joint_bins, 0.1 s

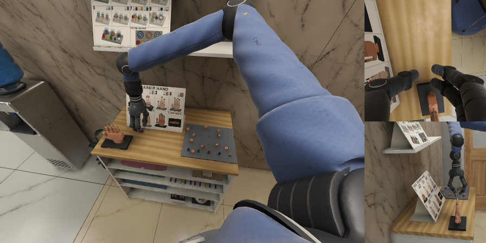R joints 107 27 -116 103 -67 13 30, 746 -81 163, -4 5 -100, -72 70 6, 23, tips 0 -24 177, 15 22 178, -15 21 178. Torso joints 745. Head -26 43. Camera 132 -41 745, 65 -31 -69, -43 -90 0

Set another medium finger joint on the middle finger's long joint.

129 135 125 135 129 125 123 38 128 128 128 128 128 128 128 128 128 127 128 128
